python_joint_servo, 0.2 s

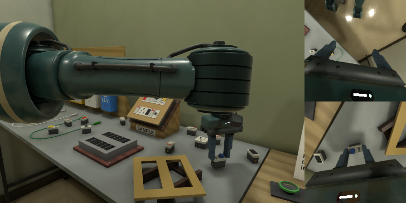R joints 88 112 -97 93 90 -81 -34, 225 -640 828, 0 0 -100, -26 97 0, 41. L joints 115 47 -82 128 -60 99 -95, 296 148 1028, 0 0 -100, 0 100 0, 110. Torso joints 306. Base. Camera -327 -431 1116, 97 -1 -22, -1 -100 0
right.servo_j([1.532, 1.956, -1.690, 1.627, 1.573, -1.415, -0.592])
right.gripper.move(0.041)
left.servo_j([2.001, 0.813, -1.427, 2.239, -1.046, 1.733, -1.650])
left.gripper.move(0.110)
torso.move(0.306)
base.move(0.000, 0.000, 0.000)

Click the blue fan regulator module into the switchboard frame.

right.servo_j([1.530, 1.963, -1.608, 1.688, 1.574, -1.496, -0.573])
right.gripper.move(0.031)
